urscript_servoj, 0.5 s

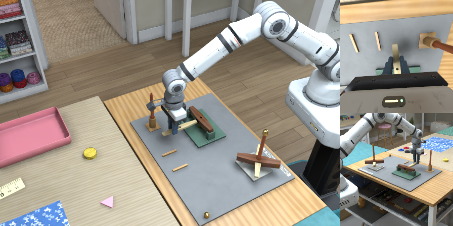R joints 3 49 76 0 55 -12, 714 -29 970, 1 0 -100, 16 -99 0, 19. Torso joints 572. Base. Camera 1058 889 1953, -25 -69 -68, -94 34 0
servoj([0.0449, 0.8583, 1.3226, -0.0008, 0.9531, -0.2079])
rq_move(212)
set_torso([0.572])
set_base([0.000, 0.000, 0.0000])

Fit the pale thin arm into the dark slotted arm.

servoj([0.0540, 0.7951, 1.4490, -0.0009, 0.8899, -0.2169])
rq_move(255)
